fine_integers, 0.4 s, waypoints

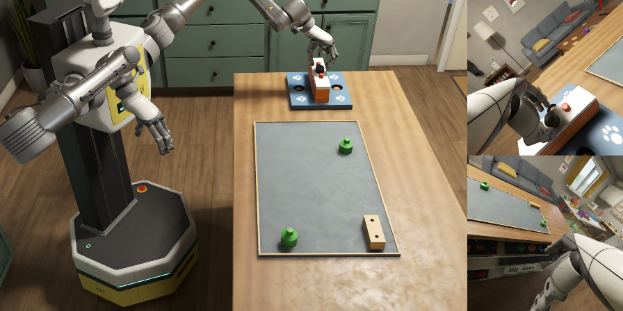R 378 -218 196, 0 0 -100, 98 -21 0, 104, tips 9 -10 133, 25 112 135, 7 113 135, -11 113 131. L 631 522 133, 0 0 -100, -96 -29 0, 42, tips 14 -22 134, 26 -80 135, 6 -80 135, -11 -46 66. Base. Camera 1110 -1109 1052, -36 68 -63, 89 45 -2
37827,-21820,19590,-24419,-19755,53,10370,876,-1001,13306,2489,11228,13491,652,11270,13534,-1136,11311,13134,63119,52233,13284,25220,-18652,20,4220,1382,-2177,13426,2558,-8022,13534,646,-8011,13533,-1056,-4559,6571,0,0,0

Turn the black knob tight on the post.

37817,-21818,19590,-24414,-19751,53,10370,877,-993,13308,2491,11221,13493,655,11266,13535,-1140,11305,13136,63279,52266,13197,30179,-8546,-23,4275,1358,-2141,13425,2557,-8041,13531,698,-8022,13528,-1055,-4339,7061,-1,8,4
